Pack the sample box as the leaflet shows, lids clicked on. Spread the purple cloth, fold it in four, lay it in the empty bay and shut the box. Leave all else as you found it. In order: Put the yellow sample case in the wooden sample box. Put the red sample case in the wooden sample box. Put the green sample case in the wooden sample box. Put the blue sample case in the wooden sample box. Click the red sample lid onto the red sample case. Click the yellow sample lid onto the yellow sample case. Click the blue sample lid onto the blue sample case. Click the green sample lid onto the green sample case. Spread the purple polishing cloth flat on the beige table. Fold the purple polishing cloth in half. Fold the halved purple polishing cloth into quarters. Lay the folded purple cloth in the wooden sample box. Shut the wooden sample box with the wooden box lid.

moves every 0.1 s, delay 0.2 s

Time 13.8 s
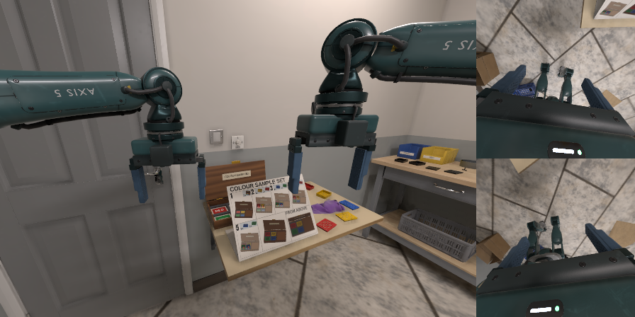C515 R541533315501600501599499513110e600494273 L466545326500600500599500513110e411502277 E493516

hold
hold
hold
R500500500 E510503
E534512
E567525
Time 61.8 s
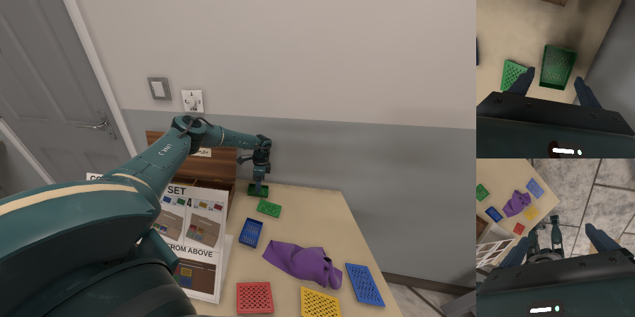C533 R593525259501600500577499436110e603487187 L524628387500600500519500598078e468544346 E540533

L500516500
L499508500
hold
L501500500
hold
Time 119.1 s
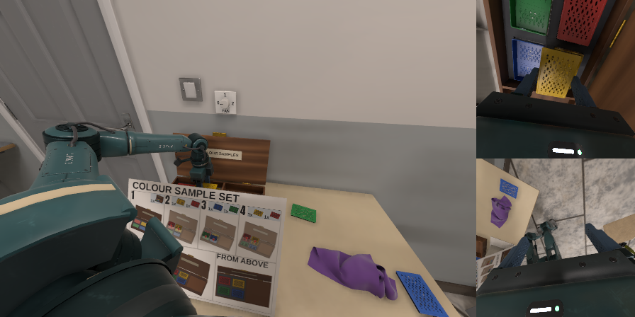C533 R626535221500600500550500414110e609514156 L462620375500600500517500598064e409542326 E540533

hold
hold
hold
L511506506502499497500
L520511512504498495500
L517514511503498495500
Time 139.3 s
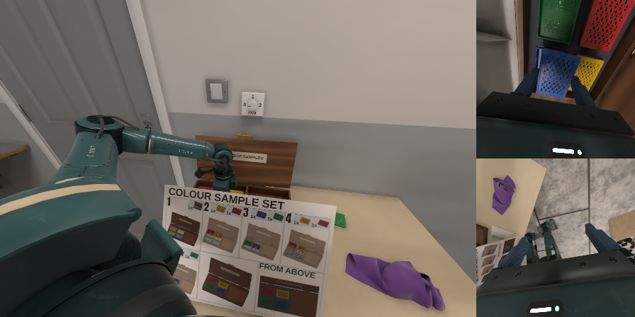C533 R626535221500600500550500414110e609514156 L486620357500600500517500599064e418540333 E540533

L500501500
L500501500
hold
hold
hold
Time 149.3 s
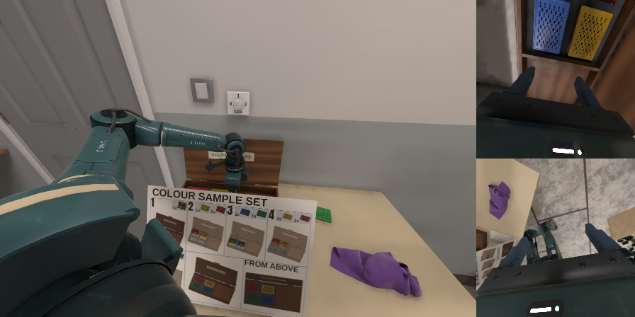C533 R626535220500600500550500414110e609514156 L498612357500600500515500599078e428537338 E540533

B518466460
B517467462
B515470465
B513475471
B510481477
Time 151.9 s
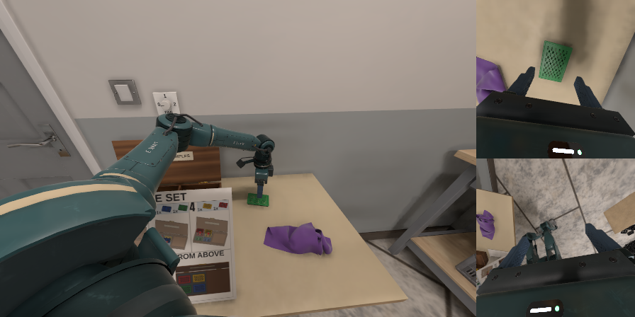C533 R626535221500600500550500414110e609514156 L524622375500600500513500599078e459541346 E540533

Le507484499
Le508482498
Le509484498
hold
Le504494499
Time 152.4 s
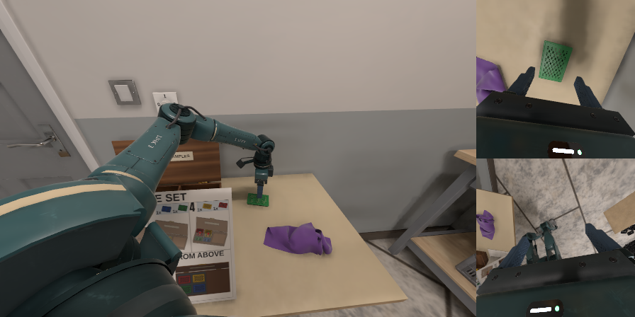C533 R626535221500600500550500414110e609514156 L524621375500600500513500599078e463533345 E540533

hold
hold
hold
L500501500
Le497506501
L500502500
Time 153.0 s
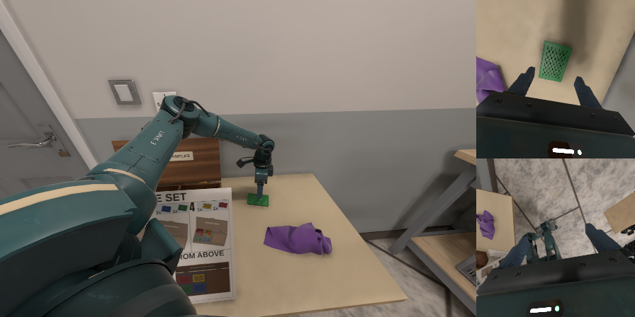C533 R626535221500600500550500414110e609514156 L524621375500600500513500599078e464531345 E540533

hold
L500501500
hold
hold
L499507499e496510501
L498515498500501500500e496517502
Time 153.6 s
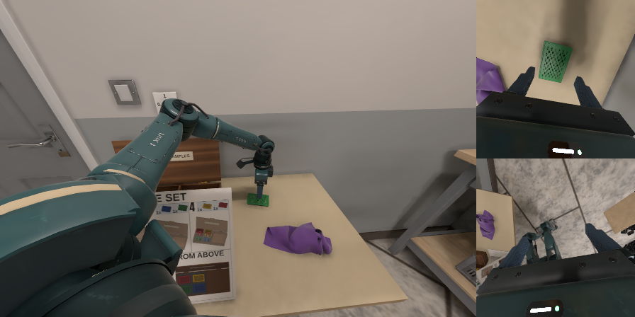C533 R626535221500600500550500414110e609514156 L524622375500600500513500599078e463533345 E540533

L497521497e497516501
L499522498
L500522498500501500500
L500518500
L500512500
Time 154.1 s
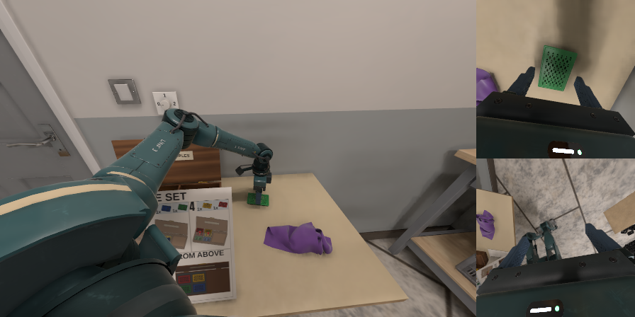C533 R626534221500600500550500414110e609513156 L523632373500600500515500599078e463540346 E540533

L500507500
L500503500
hold
hold
hold
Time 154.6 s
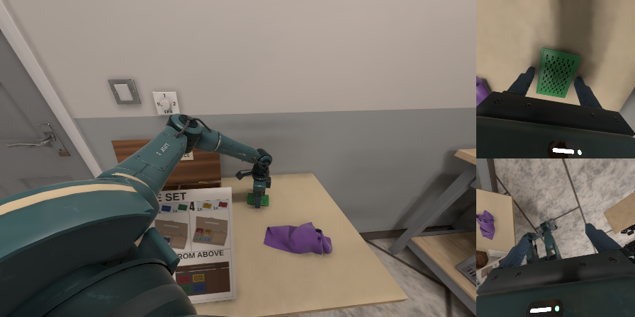C533 R626534221500600500550500414110e609513156 L523636373500600500515500599078e464542346 E540533

L500500500500500500478
hold
hold
hold
hold
hold
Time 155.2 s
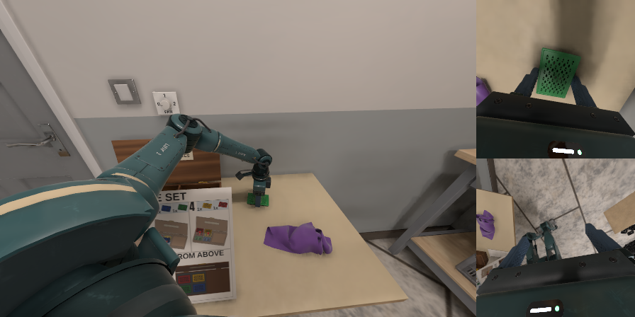C533 R626534221500600500550500414110e609513156 L523636373500600500515500599064e464542346 E540533

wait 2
L500491500
L499481500
L495470499
L488466497500502500500
L473470494500504500500
L458476490500506500500e449493494
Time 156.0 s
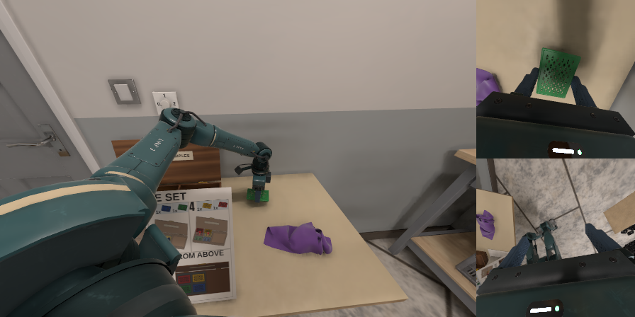C533 R626534221500600500550500414110e609513156 L520624373500600500516500599064e458536346 E540533

L450480489500506500500
L450481489500506501500
L457485490499506501500
L466489492499505501500
L481494496
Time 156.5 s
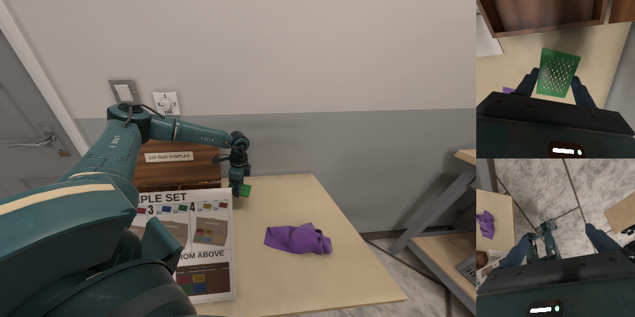C533 R626535221500600500550500414110e609514156 L497614368501600500527499596064e431534340 E540533

L494498498
hold
L500500500
B500501501
B499504508
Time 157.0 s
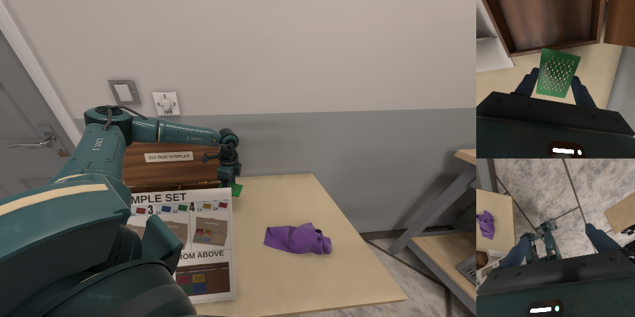C533 R626535221500600500550500414110e609514156 L492612366500600500529500596064e426535338 E540533

B496510520
B494517534
B491523547
B489528557
B488531564
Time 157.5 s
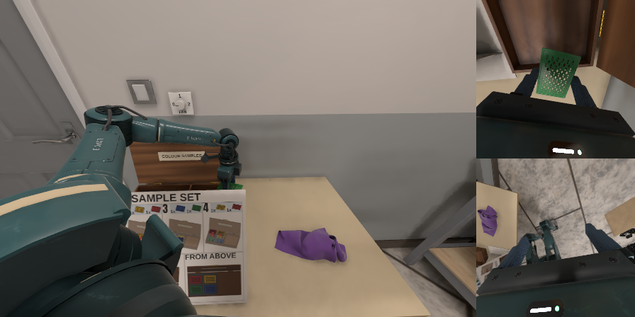C533 R626535221500600500550500414110e609514156 L492612366500600500529500596064e426535338 E540533

B487533568
B487533569
B487532566
B489529559
B491524549
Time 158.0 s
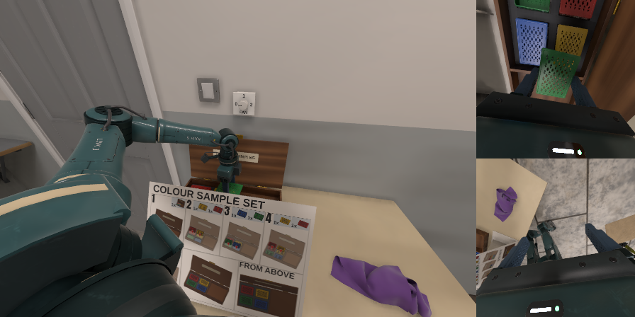C533 R626535221500600500550500414110e609514156 L492612366500600500529500596064e426535337 E540533

B493518538
B496511525
B498505511
hold
hold
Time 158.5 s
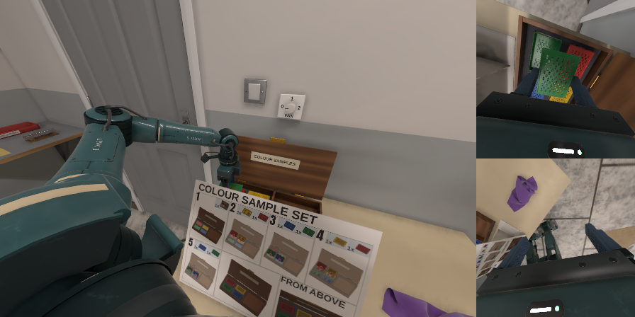C533 R626534220500600500550499414110e609514156 L492612366500600500529500596064e427535337 E540533

hold
hold
L483515498500504500500
L469528496500508500500
L474524496500506500500e480514490
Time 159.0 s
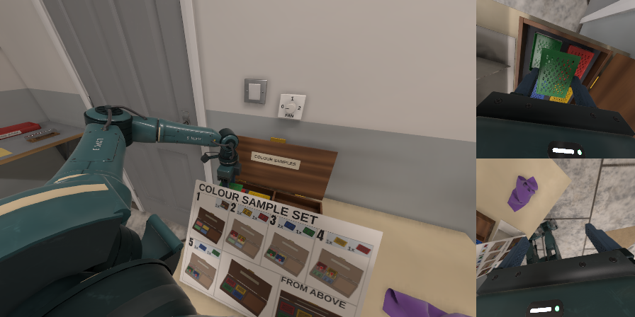C533 R626535221500600500550500414110e609514156 L490614366500600500531500595064e425536337 E540533

hold
L500502500
L501501500500500500500
hold
hold
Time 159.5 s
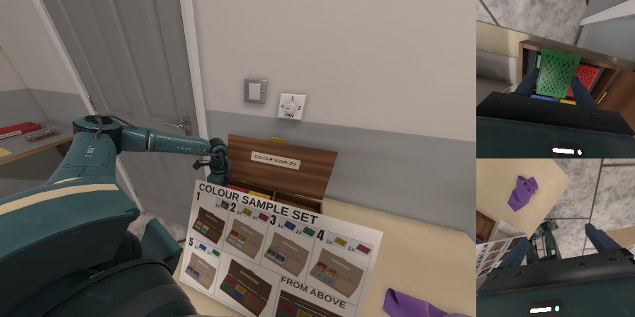C533 R626535221500600500550500414110e609514156 L483620365500600500536500593064e420539334 E540533

hold
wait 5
L508504491501501497500
L515509483503501494500
L513513485503500495500
L506514492501500497500
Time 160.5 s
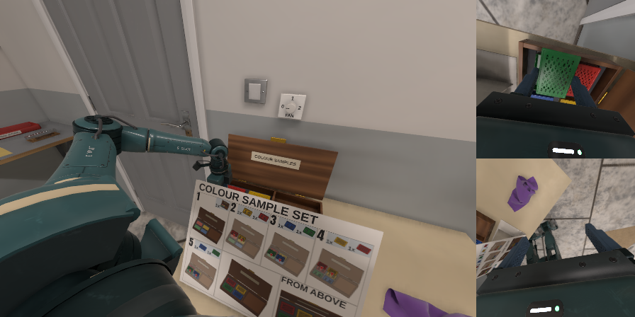C533 R626535221500600500550500414110e609514156 L486622363503600501537498593064e420540334 E540533

L502512497
L501508500
L500505500
L500504500
hold
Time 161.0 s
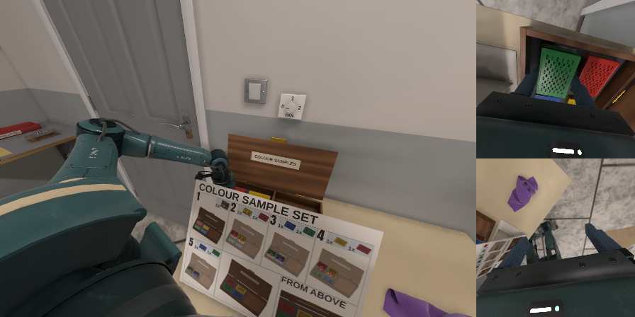C533 R626535221500600500550500414110e609514156 L488627359507600503537495593064e421541335 E540533

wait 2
L500500500
L499499500
L498499499
L498499499
L497500499
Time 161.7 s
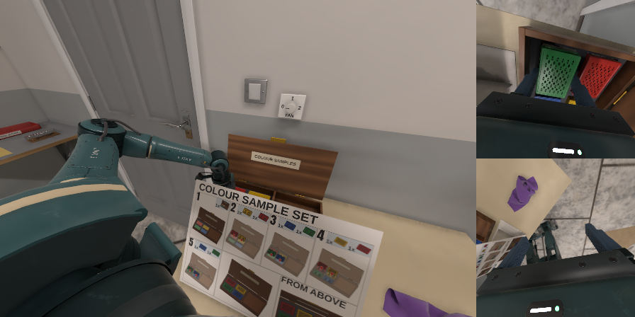C533 R626535221500600500550500414110e609514156 L488628359506600503537495593064e420541335 E540533

L497500499
L498501499
L499501499499500502500
L500502499498500503500
L500502500498500504500
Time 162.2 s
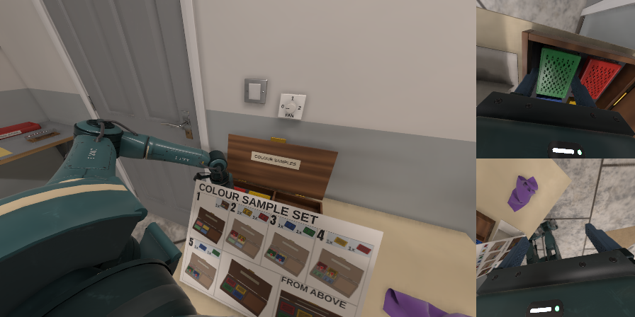C533 R626535221500600500550500414110e609514156 L487628359507600503537495593064e420541334 E540533

L500502500499500504500
L500502499499500503500
L500501499499500502500
L500501500
hold
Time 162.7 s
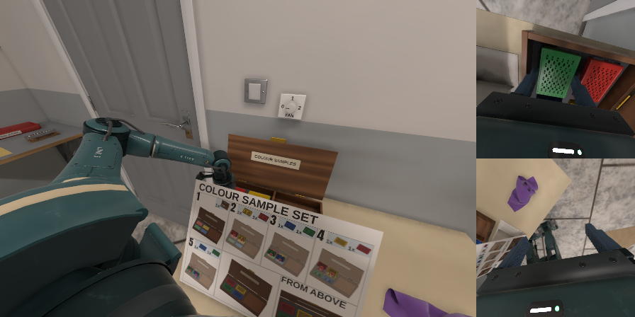C533 R626535221500600500550500414110e609514156 L487629359500600500537499593064e423541336 E540533

hold
L500500499500500500510
L500500499500500500507
hold
hold
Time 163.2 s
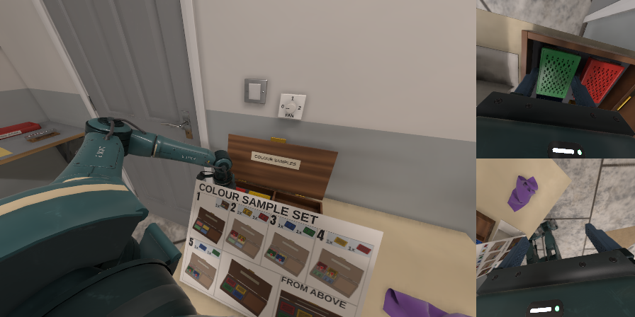C533 R626535221500600500550500414110e609514156 L487629359500600500537500593072e423541336 E540533

hold
hold
L500497501
L500494501
L501495500
hold
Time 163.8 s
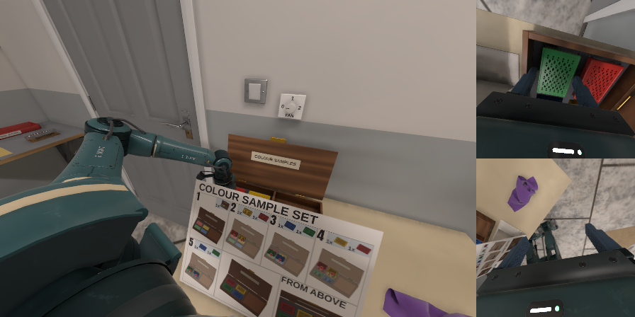C533 R626535221500600500550500414110e609514156 L487627359500600500537500593071e423541336 E540533

hold
L500500500
L500500500500500500469
hold
L500501500
hold
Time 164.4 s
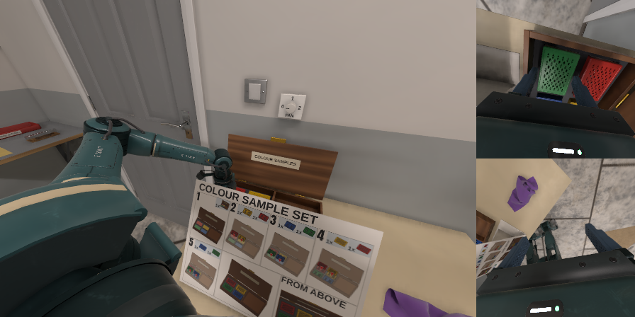C533 R626535221500600500550500414110e609514156 L487627359500600500537500593059e423541336 E540533

L500502500
L500503500
L500505500
L500506500
L500508500
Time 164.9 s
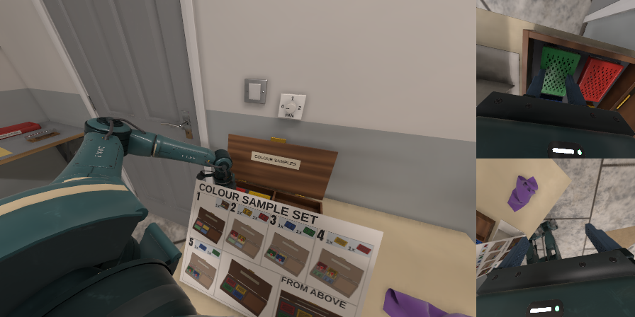C533 R626535221500600500550500414110e609514156 L487628359500600500537500593040e423541336 E540533

L499510500
L499513500
L499515500
L500501501
L500501500
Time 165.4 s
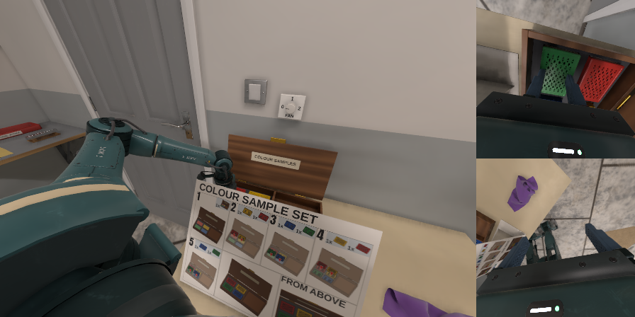C533 R626535221500600500550500414110e609514157 L488629360500600500537500593040e424541337 E540533

hold
hold
hold
hold
L499494499
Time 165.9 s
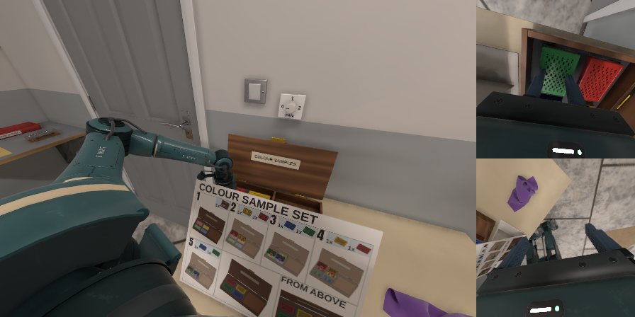C533 R626534221500600500550500414110e609514156 L488628359500600500537500593040e424541337 E540533

L499485499
L500475500
L500471500
L500480500
L500493500
hold
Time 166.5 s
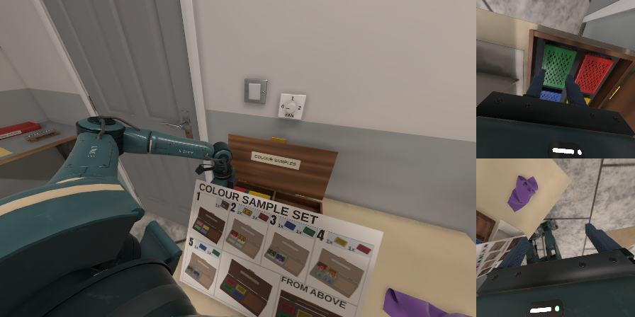C533 R626534221500600500550500414110e609514156 L487618359500600500536500593040e420539335 E540533

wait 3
E492502
E469509
E436520
E403530
E380538
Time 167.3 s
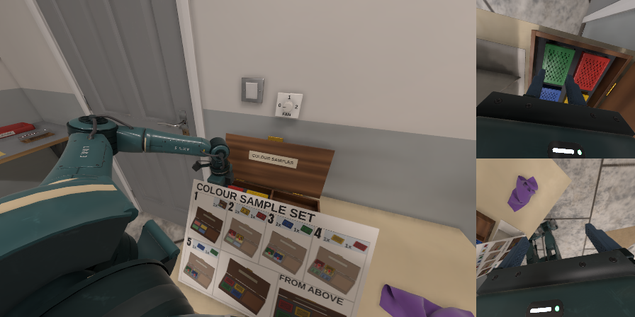C534 R627534229500600500556500417110e614513163 L479617358500600500530500595040e413539329 E536534

E371540
E379538
E403530
E438519
hold
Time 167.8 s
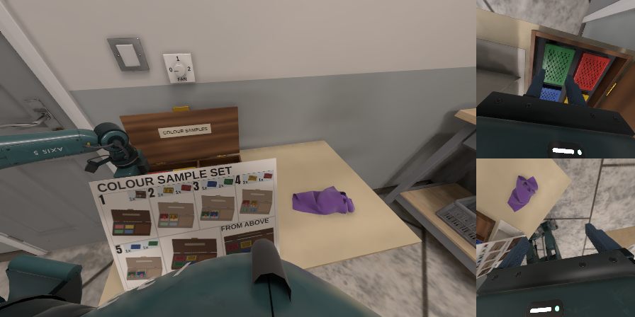C545 R603530303500600500593500464110e630509242 L408613323500600500470500595040e371535262 E501545

hold
hold
hold
hold
hold
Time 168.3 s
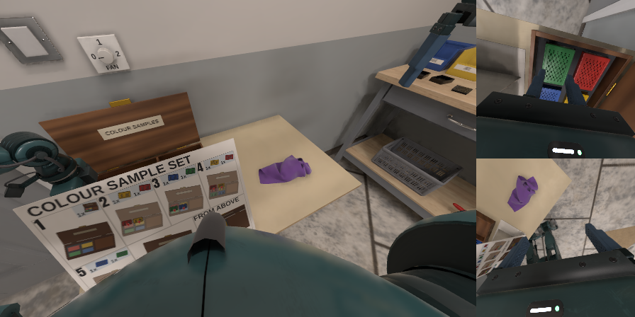C548 R590529319500600500598500480110e626508263 L394612308500600500455500589040e367534242 E492548

R487504499500506500460e499500505 L500488500
R471508497500514500460e497499510 L501474500
R458512496500520500460e493496516 L504458501
R450514495500524500500e490494520 L508448501
R446515495500525501500e485488522 L513441503
R445515495500526501460 L515439503
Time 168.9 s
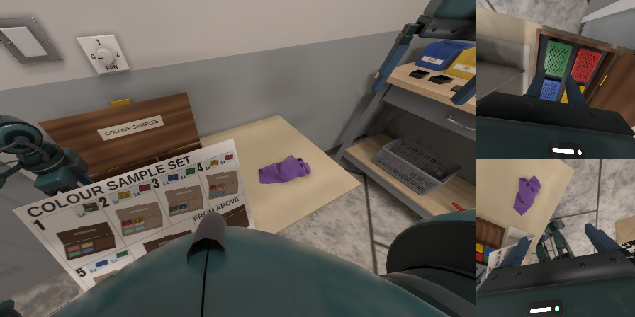C548 R574534318501600500589499454100e624506269 L396596308500600500455500589040e367531240 E492548

R445514495500526501460 L516437503
R445514495500526501460 L517439503500502500500e506478513
R444515495500526501465 L518446504500513500500e507477514
R445515495500526501500e462470518 L519454504500525500500e508479515
R445515495500526501500e458471517 L522461505499532500500
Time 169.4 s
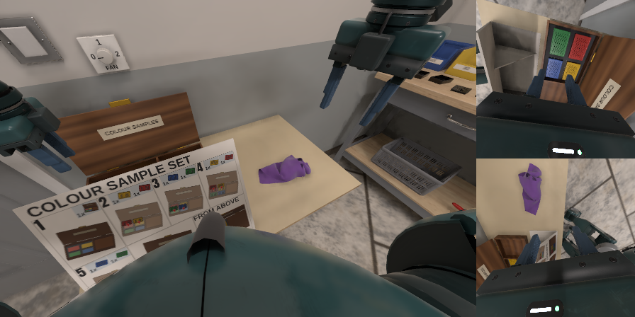C548 R545542315501600500558500419055e610493280 L404564310500600501462499592040e369521245 E492548

R445514496500526501500e454474517 L526465506500533500500
R445515496500527501500e450477516 L525474506500533500500
R445515496500527501500e447480513 L521481505500532500500
R445514496500526501500e445483511 L518485504500532500500
R446514496500525501500e445487509 L517486503500532500500
